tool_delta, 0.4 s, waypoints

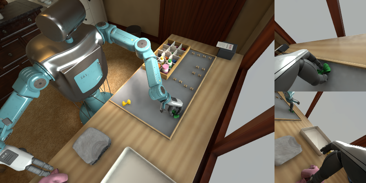R -419 551 79, 0 100 0, 90 0 -44, 96, tips 15 -12 123, 21 106 124, 4 106 125. L 179 739 364, 5 98 -20, -97 0 -25, 13, tips 15 -27 124, 15 -67 125, 7 -43 74. Base. Camera 763, -5 81 59, 100 7 0

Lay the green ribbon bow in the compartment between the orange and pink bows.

R500500500500500501500 L499500500500500500494t500496500i500505500m499500499 B500500499
